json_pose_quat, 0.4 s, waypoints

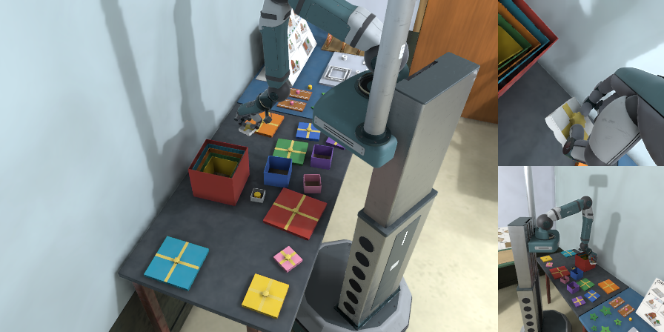R 477 164 161, 10 -8 -99, 88 47 5, 6, tips 18 32 106, 19 61 108, 7 45 63. Base. Camera -520 913 1213, 56 -42 -71, -63 -78 -4
{"arm": {"position": [0.477, 0.164, 0.161], "rotation": [0.061, 0.513, 0.856, -0.008], "gripper": 0.006, "thumb": [0.018, 0.032, 0.106], "index": [0.019, 0.061, 0.108], "middle": [0.007, 0.045, 0.063]}, "base": [0.000, 0.000, 0.000]}

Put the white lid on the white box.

{"arm": {"position": [0.388, 0.220, 0.183], "rotation": [0.061, 0.418, 0.906, -0.005], "gripper": 0.000, "thumb": [0.017, 0.034, 0.105], "index": [0.019, 0.056, 0.106]}}
